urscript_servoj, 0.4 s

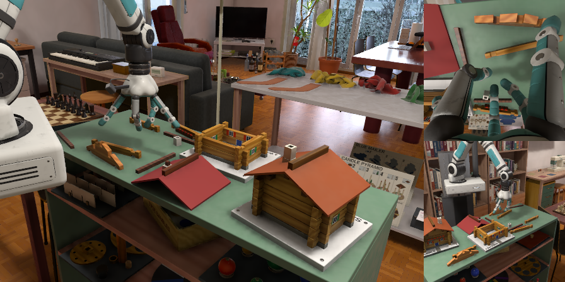R joints -36 27 114 -2 43 -16, 438 269 92, -4 -6 -100, 59 80 -8, 25, tips 0 -21 147, 106 -34 135, 12 17 147, -12 16 147, -112 -36 130. Torso joints 722. Base. Camera 87 -694 470, 49 78 -39, 85 -52 3
servoj([-0.6305, 0.4685, 1.9891, -0.0342, 0.7549, -0.2791])
rq_move(215)
set_thumb([0.000, -0.021, 0.147])
set_index([0.106, -0.034, 0.135])
set_middle([0.012, 0.017, 0.147])
set_ring([-0.012, 0.016, 0.147])
set_little([-0.112, -0.036, 0.130])
set_torso([0.722])
set_base([0.000, 0.000, 0.0000])

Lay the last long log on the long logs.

servoj([-0.7186, 0.4826, 2.0376, 0.0136, 0.7201, 0.0493])
rq_move(214)
set_index([0.110, -0.035, 0.131])
set_ring([-0.012, 0.017, 0.147])
set_little([-0.113, -0.036, 0.129])
set_base([0.000, 0.000, 0.0001])
